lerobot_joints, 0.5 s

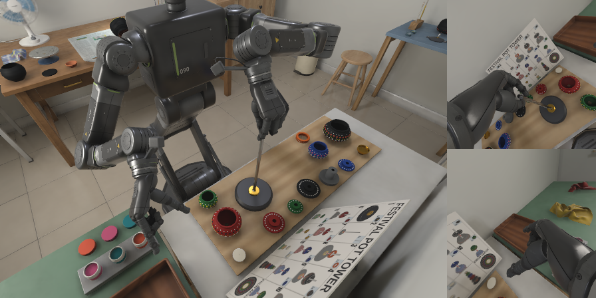R joints 9 36 -3 130 4 -85 102, 476 -339 993, 69 28 -67, 38 -93 0, 68, tips 15 -9 124, 15 103 125, 6 44 74, -10 40 66, -21 39 59. L joints 93 18 -77 110 59 -95 77, 438 -25 1086, 0 0 -100, -98 18 0, 0, tips 7 -39 124, 25 -54 125, 7 -44 71, -9 -41 63, -22 -40 57. Torso joints 324. Base. Camera 742 -383 1515, -55 41 -73, 61 79 -1
{"right_j1.pos": 8.7, "right_j2.pos": 35.8, "right_j3.pos": -2.7, "right_j4.pos": 130.4, "right_j5.pos": 3.7, "right_j6.pos": -85.4, "right_j7.pos": 102.1, "right_grip.pos": 71, "right_thumb_x.pos": 15.3, "right_thumb_y.pos": -9.4, "right_thumb_z.pos": 123.9, "right_index_x.pos": 15.2, "right_index_y.pos": 103.0, "right_index_z.pos": 124.6, "right_middle_x.pos": 6.0, "right_middle_y.pos": 44.0, "right_middle_z.pos": 74.4, "right_ring_x.pos": -9.7, "right_ring_y.pos": 40.1, "right_ring_z.pos": 66.5, "right_little_x.pos": -21.2, "right_little_y.pos": 38.9, "right_little_z.pos": 59.4, "left_j1.pos": 92.8, "left_j2.pos": 18.3, "left_j3.pos": -77.4, "left_j4.pos": 110.5, "left_j5.pos": 59.3, "left_j6.pos": -94.7, "left_j7.pos": 77.4, "left_grip.pos": 0, "left_thumb_x.pos": 7.4, "left_thumb_y.pos": -39.4, "left_thumb_z.pos": 124.3, "left_index_x.pos": 24.8, "left_index_y.pos": -53.6, "left_index_z.pos": 124.7, "left_middle_x.pos": 6.6, "left_middle_y.pos": -43.9, "left_middle_z.pos": 71.2, "left_ring_x.pos": -9.5, "left_ring_y.pos": -40.6, "left_ring_z.pos": 63.3, "left_little_x.pos": -21.6, "left_little_y.pos": -40.0, "left_little_z.pos": 56.9, "t1.pos": 323.6, "forward.pos": 0.0, "left.pos": 0.0, "turn_left.pos": 0.0}

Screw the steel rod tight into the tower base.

{"right_j1.pos": 8.6, "right_j2.pos": 35.9, "right_j3.pos": -2.6, "right_j4.pos": 130.4, "right_j5.pos": 3.8, "right_j6.pos": -85.3, "right_j7.pos": 102.1, "right_grip.pos": 70, "right_thumb_x.pos": 15.1, "right_thumb_y.pos": -9.3, "right_thumb_z.pos": 124.0, "right_index_x.pos": 15.1, "right_index_y.pos": 102.4, "right_index_z.pos": 124.7, "right_middle_x.pos": 6.0, "right_middle_y.pos": 44.0, "right_middle_z.pos": 74.3, "right_ring_x.pos": -9.6, "right_ring_y.pos": 40.3, "right_ring_z.pos": 66.5, "right_little_x.pos": -21.6, "right_little_y.pos": 38.6, "right_little_z.pos": 59.3, "left_j1.pos": 92.8, "left_j2.pos": 18.2, "left_j3.pos": -77.5, "left_j4.pos": 110.3, "left_j5.pos": 59.2, "left_j6.pos": -94.7, "left_j7.pos": 77.3, "left_grip.pos": 4, "left_thumb_x.pos": 17.1, "left_thumb_y.pos": -35.3, "left_thumb_z.pos": 123.2, "left_index_x.pos": 15.8, "left_index_y.pos": -59.3, "left_index_z.pos": 125.1, "left_middle_x.pos": 6.6, "left_middle_y.pos": -43.9, "left_middle_z.pos": 70.8, "left_ring_x.pos": -9.5, "left_ring_y.pos": -40.6, "left_ring_z.pos": 63.4, "left_little_x.pos": -21.5, "left_little_y.pos": -40.0, "left_little_z.pos": 56.9, "t1.pos": 323.6, "forward.pos": 0.0, "left.pos": 0.1, "turn_left.pos": 0.0}
